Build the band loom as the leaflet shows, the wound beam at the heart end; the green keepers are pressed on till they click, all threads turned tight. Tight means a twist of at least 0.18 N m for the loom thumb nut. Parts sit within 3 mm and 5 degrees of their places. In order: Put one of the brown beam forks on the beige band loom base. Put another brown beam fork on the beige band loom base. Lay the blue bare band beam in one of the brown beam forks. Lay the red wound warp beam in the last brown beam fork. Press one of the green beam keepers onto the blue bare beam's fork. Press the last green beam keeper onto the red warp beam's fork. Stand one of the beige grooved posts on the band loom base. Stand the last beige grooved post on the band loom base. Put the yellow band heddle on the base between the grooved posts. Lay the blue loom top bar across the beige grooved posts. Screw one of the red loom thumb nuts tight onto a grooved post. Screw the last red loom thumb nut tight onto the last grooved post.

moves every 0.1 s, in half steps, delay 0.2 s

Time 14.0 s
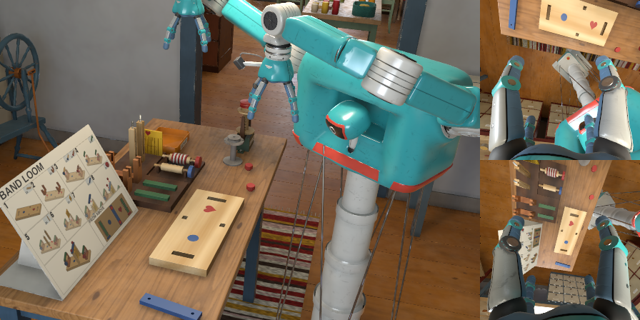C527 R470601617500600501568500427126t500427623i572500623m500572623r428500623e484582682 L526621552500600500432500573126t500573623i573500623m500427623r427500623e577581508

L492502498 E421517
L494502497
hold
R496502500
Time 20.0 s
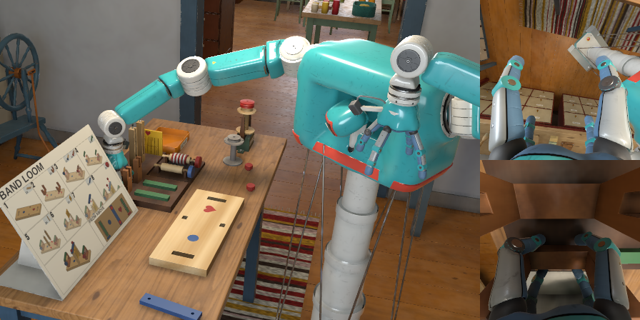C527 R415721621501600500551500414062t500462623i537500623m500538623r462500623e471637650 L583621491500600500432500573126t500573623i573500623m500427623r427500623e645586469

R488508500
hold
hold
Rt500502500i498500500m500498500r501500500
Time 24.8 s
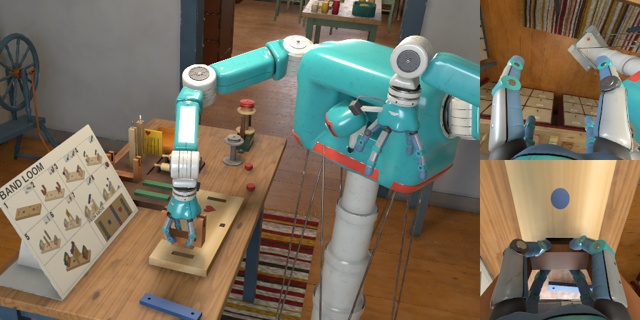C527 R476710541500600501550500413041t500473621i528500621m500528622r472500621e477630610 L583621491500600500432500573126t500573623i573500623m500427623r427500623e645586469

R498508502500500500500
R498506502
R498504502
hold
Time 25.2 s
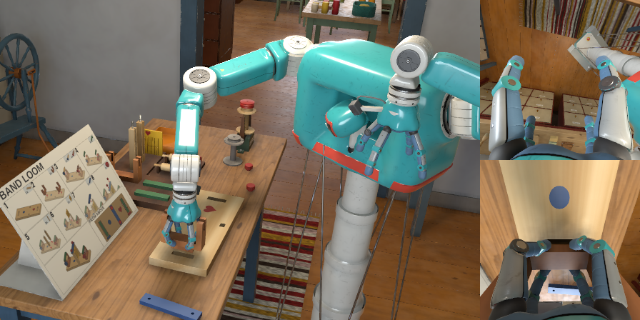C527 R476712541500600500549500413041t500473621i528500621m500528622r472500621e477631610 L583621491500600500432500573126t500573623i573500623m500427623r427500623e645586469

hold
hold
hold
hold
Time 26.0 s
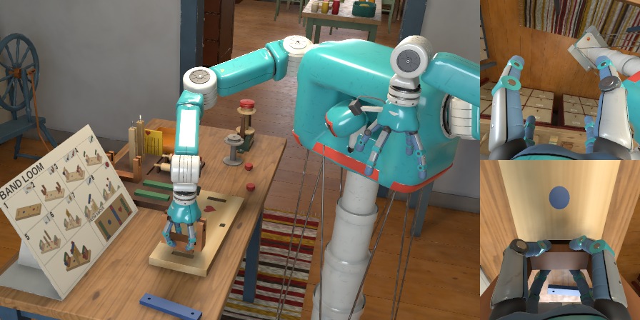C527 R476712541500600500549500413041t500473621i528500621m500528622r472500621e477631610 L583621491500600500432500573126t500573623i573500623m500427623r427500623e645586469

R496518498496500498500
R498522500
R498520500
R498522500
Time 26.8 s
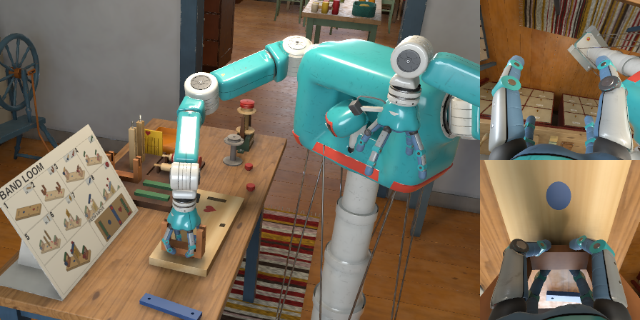C527 R476719541501600498549498413041t500473621i528500621m500528622r472500621e479636609 L583621491500600500432500573126t500573623i573500623m500427623r427500623e645586469

R500506502
hold
hold
Rt500516494i476500489m500475488r524500489
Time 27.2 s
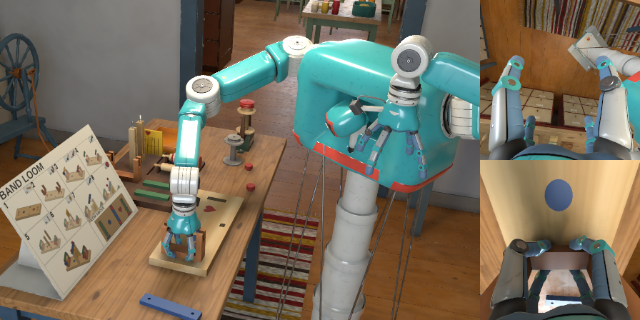C527 R476721541501600498549498413041t500473621i528500621m500528622r472500621e480637609 L583621491500600500432500573126t500573623i573500623m500427623r427500623e645586469

Rt500501500i499500500m500499500r501500500
Rt500498500i501500500m500501500r499500500
Rt500497500i503500500m500503500r498500500
R498508502t500497500i503500500m500503500r497500500
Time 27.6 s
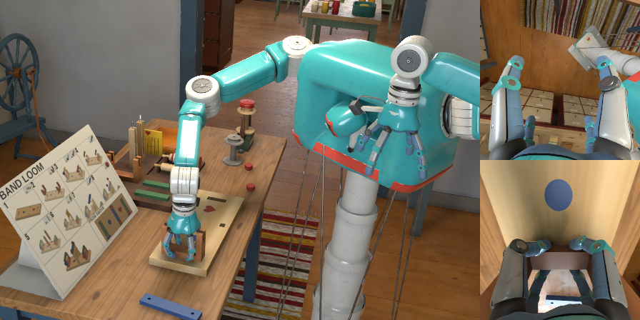C527 R476721541501600498549498413042t500472622i528500621m500528622r472500622e480637609 L583621491500600500432500573126t500573623i573500623m500427623r427500623e645586469

Rt500494501i506500501m500506500r495500500
Rt500491502i508500502m500508501r493500501
Rt500490502i509500502m500508501r492500501
Rt500490502i510500502m500505501r495500501
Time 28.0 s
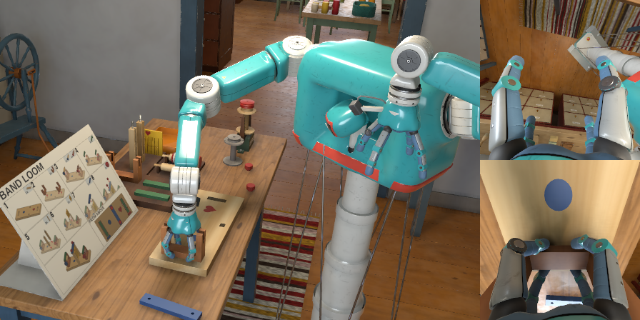C527 R476721541501600498549498413049t500470621i531500621m500532622r468500622e480637609 L583621491500600500432500573126t500573623i573500623m500427623r427500623e645586469

Rt500491502i510500502m500501501r498500501
R500502504t500492501i509500502m500499500
R500490504t500493501i508500502r501500500
R498466502t500498500i506500501
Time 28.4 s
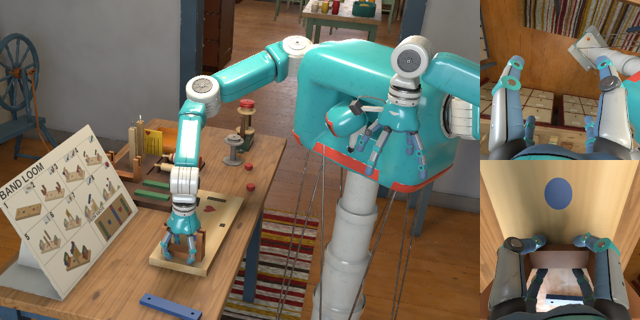C527 R476721540501600498549498413063t500463623i536500622m500539623r461500623e480637608 L583621491500600500432500573126t500573623i573500623m500427623r427500623e645586469

R498438500t500504500i499500500
R498416504500502500500t500505500i495500499e484442502 L496500502
R496402508500504498500e484432502
R491412526500520498500
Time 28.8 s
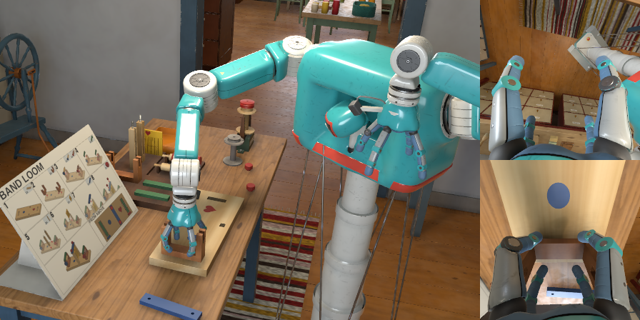C527 R476713541501600498549498413067t500458624i543500624m500538623r462500623e477633610 L583621491500600500432500573126t500573623i573500623m500427623r427500623e645586469

R483440556500544500500
R474466579500562500500t500501499i499500500 L496502502
R470480587500568498500
R470490585500568498500
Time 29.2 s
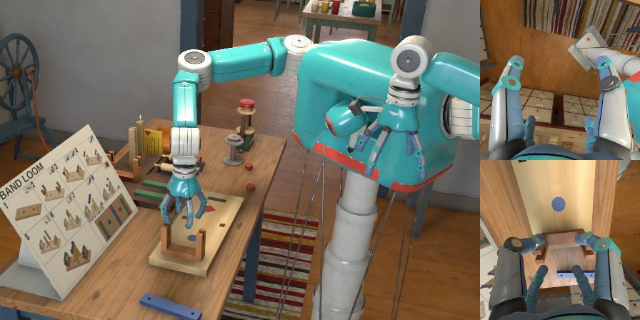C527 R475695547500600498534498406063t500461624i539500623m500538623r462500623e472620619 L583621491500600500432500573126t500573623i573500623m500427623r427500623e645586469

R470498583500568498500
R468502581500568500500e493480556
R466504581500568500500 Le528504503
R464502581500568498500
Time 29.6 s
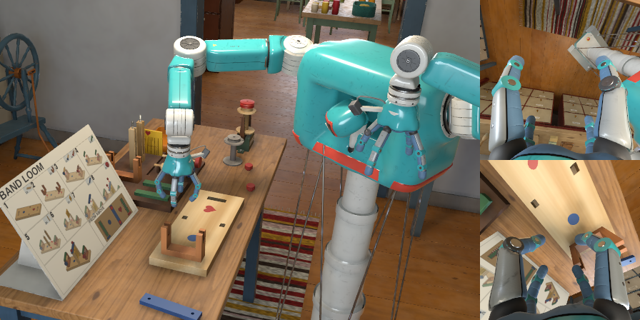C527 R469692565500600498483498401062t500462623i538500623m500538623r462500623e467617637 L583621491500600500432500573126t500573623i573500623m500427623r427500623e645586469

R462502579500568498500
R462506579500568498500
R458504577500568498500
R454502575500568498500
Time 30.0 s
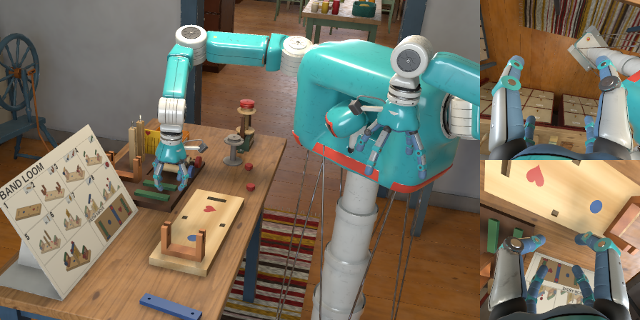C527 R462692583499600499437498423062t500462623i538500623m500538623r462500623e467613653 L583621491500600500432500573126t500573623i573500623m500427623r427500623e645586469

R450504573500568500500
R449504571500568500500
R449504571500566498500
R445504571500566498500
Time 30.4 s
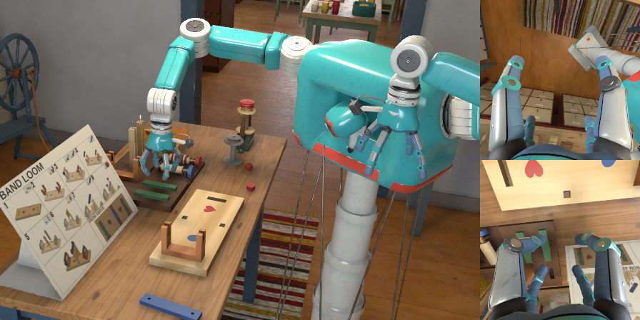C527 R453692600499600499407499464062t500462623i538500623m500538623r462500623e470611666 L583621491500600500432500573126t500573623i573500623m500427623r427500623e645586469

R443504569500568498500
R443506565500566500500
R441510561500564500500
R443514559500560500500e502494504
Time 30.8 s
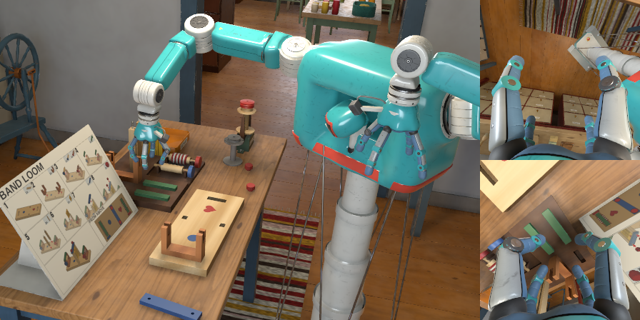C527 R442692615500600500401500515062t500462623i538500623m500538623r462500623e473609674 L583621491500600500432500573126t500573623i573500623m500427623r427500623e645586469

R443514555498558500500
R445516553498556500500
R447520551500554498500
R451518545500548498500
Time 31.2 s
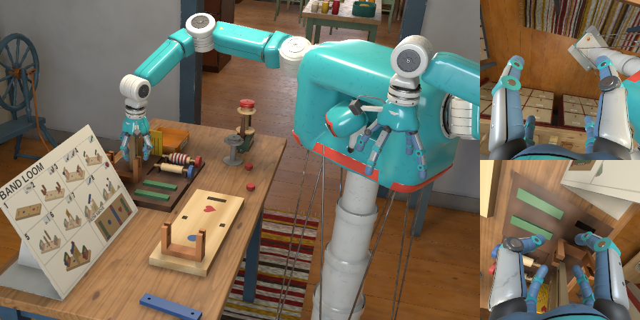C527 R430694628499600500419500559062t500462623i538500623m500538623r462500623e474610676 L583621491500600500432500573126t500573623i573500623m500427623r427500623e645586469

R461514533500536500500
R474512521500524500500
R484508510500512500500
hold
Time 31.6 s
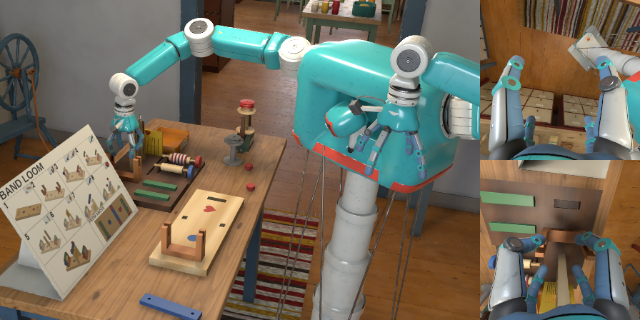C527 R421697638500600500445500583062t500462623i538500623m500538623r462500623e473613675 L583621491500600500432500573126t500573623i573500623m500427623r427500623e645586469

R494504502
hold
hold
hold
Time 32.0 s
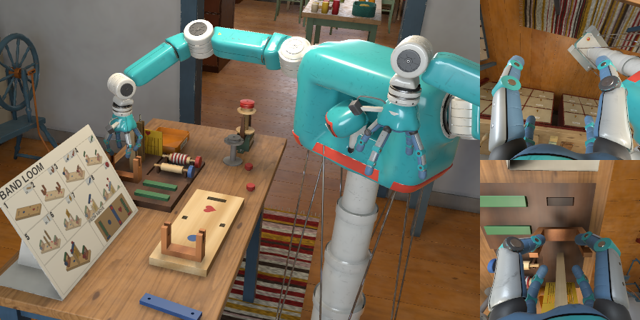C527 R419697639500600500449500586062t500462623i538500623m500538623r462500623e473614674 L583621491500600500432500573126t500573623i573500623m500427623r427500623e645586469

hold
R492504500
R492506500
hold
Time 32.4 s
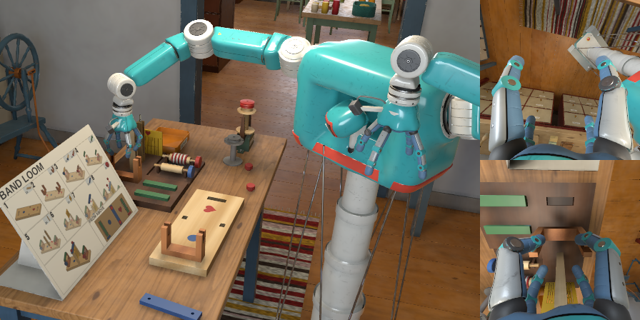C527 R419698639500600500449500586062t500462623i538500623m500538623r462500623e473614674 L583621491500600500432500573126t500573623i573500623m500427623r427500623e645586469

hold
hold
R494522500500502498500
R494544500
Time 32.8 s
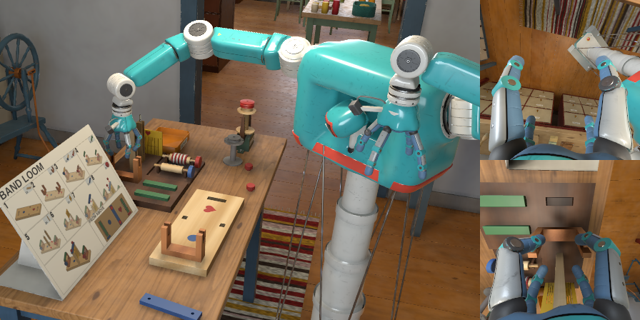C527 R419698639500600500449500586062t500462623i538500623m500538623r462500623e473615674 L583621491500600500432500573126t500573623i573500623m500427623r427500623e645586469

R494564500
R494574498
R494574500
R494568500
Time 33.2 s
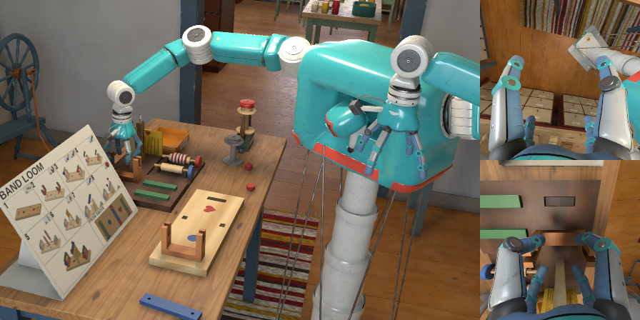C527 R419706639501600500450500587062t500462623i538500623m500538623r462500623e472619671 L583621491500600500432500573126t500573623i573500623m500427623r427500623e645586469

R494554500
R494538500e496508488
R492522500e496494492
hold
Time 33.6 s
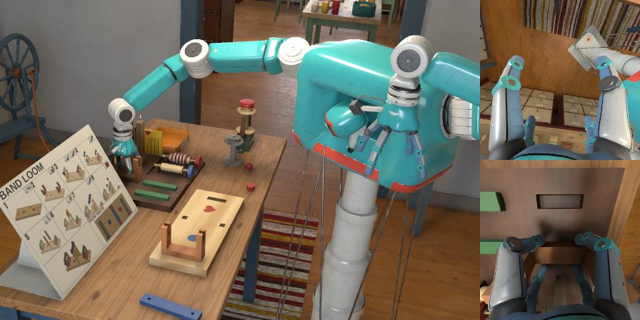C527 R419719639501600500450500587062t500462623i538500623m500538623r462500623e472629667 L583621491500600500432500573126t500573623i573500623m500427623r427500623e645586469

hold
hold
Rt500508500i492500500m500492500r508500500
Rt500504500i493500499m500494499r507500499
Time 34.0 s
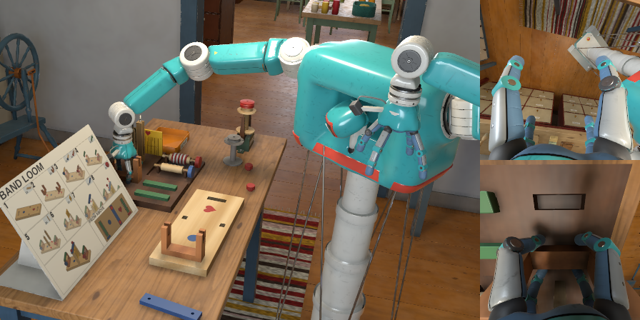C527 R419721639501600500450500587062t500462623i538500623m500538623r461500623e471630665 L583621491500600500432500573126t500573623i573500623m500427623r427500623e645586469

Rt500518495i472500490m500473491r528500491
Rt500532483i455500472m500456473r545500473
Rt500539474i451500458m500451458r549500459
Rt500536475r547500460
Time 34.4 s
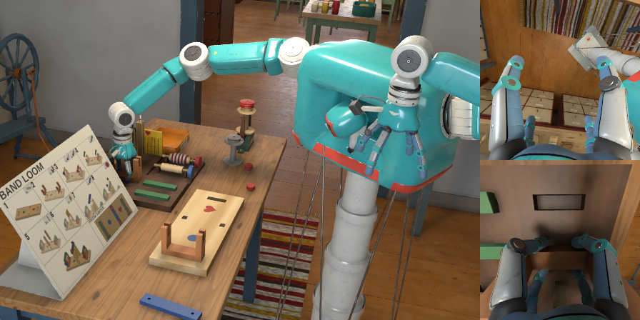C527 R419721639501600500450500587047t500469622i529500622m500530622r470500622e471630665 L583621491500600500432500573126t500573623i573500623m500427623r427500623e645586469

R494500500t500535477
R496494500t500534477i453500459m500453460r546500461
R496482500t500533478i453500460r546500462
R496472500m500454461
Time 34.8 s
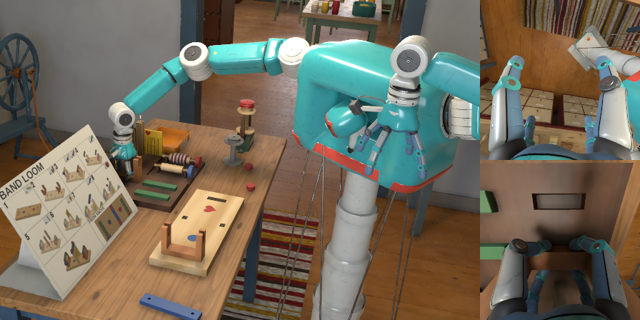C527 R419721639500600500450500586041t500473621i528500621m500528621r472500621e471630665 L583621491500600500432500573126t500573623i573500623m500427623r427500623e645586469

R502464498500494498500
R512460494500482498500
R524464490500466500500t500533479i453500461r546500463
R538474485500448500500
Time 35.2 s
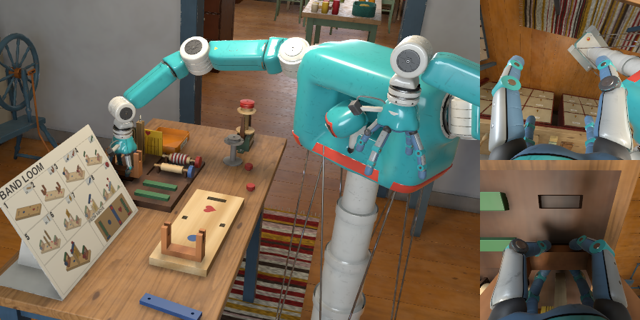C527 R419715639501600500448500586041t500473621i528500621m500528622r472500621e471625668 L583621491500600500432500573126t500573623i573500623m500427623r427500623e645586469

R546484483502438500500
R550488483502436500500
R550492483500436498500
R550496481500434498500
